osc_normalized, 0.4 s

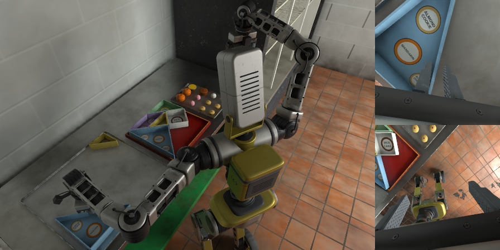R 363 -176 432, 0 0 -100, 0 -100 0, 110. L 138 619 65, 0 0 -100, 97 -23 0, 22. Base. Camera -485 455 1031, 65 -28 -70, -41 -91 -1

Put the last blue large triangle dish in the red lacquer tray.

[0.000, 0.000, 0.000, 0.000, 0.000, 0.000, -1.00, -0.004, 0.004, -0.071, 0.000, 0.000, 0.000, 0.60, 0.000, 0.000, 0.000]
